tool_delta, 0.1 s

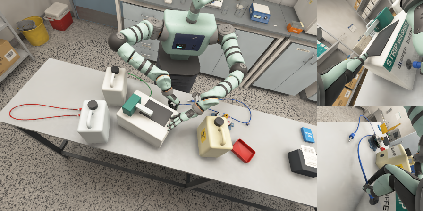R 162 803 477, -12 96 -27, 91 0 -41, 0, tips 16 34 103, 14 43 104, 5 36 59. L 192 753 361, -17 98 -12, 82 20 54, 25, tips 47 -87 62, 22 -120 81, 4 -130 85. Base. Camera 853, 9 85 52, 99 -11 0

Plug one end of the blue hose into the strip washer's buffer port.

R498502498500500500500t501526485i506475484m500500497 L496503506496501498485t499500500i498502503m494514512 B500500500
